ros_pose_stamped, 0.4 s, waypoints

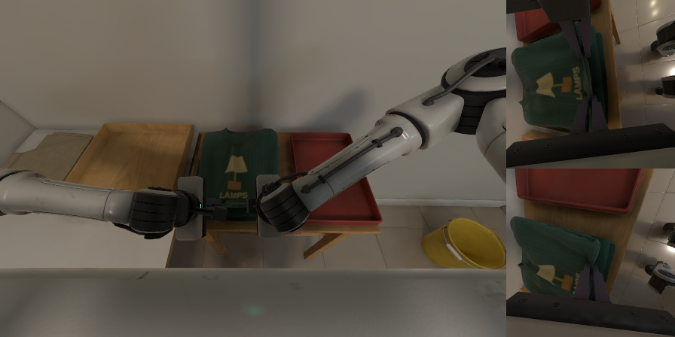R 358 -12 847, 40 14 -90, -91 -3 -41, 6. L 353 107 847, 40 -18 -90, -91 -3 -41, 7. Base. Head 0 56. Camera 141 0 1356, 56 0 -83, 0 -100 0
right_pose: {position: {x: 0.3577, y: -0.0116, z: 0.8472}, orientation: {x: -0.712, y: 0.667, z: -0.100, w: 0.196}}
right_gripper: {position: 0.0062}
left_pose: {position: {x: 0.3533, y: 0.1074, z: 0.8474}, orientation: {x: -0.686, y: 0.691, z: -0.213, w: 0.082}}
left_gripper: {position: 0.0072}
base: {forward: 0.0000, left: 0.0000, turn_left: 0.000}
head: {pan: 0.002, tilt: 0.979}

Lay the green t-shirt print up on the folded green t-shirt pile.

right_pose: {position: {x: 0.3556, y: -0.0117, z: 0.8464}, orientation: {x: -0.712, y: 0.668, z: -0.098, w: 0.193}}
right_gripper: {position: 0.0152}
left_pose: {position: {x: 0.3512, y: 0.1080, z: 0.8461}, orientation: {x: -0.687, y: 0.691, z: -0.210, w: 0.080}}
left_gripper: {position: 0.0152}
head: {pan: 0.003, tilt: 0.977}
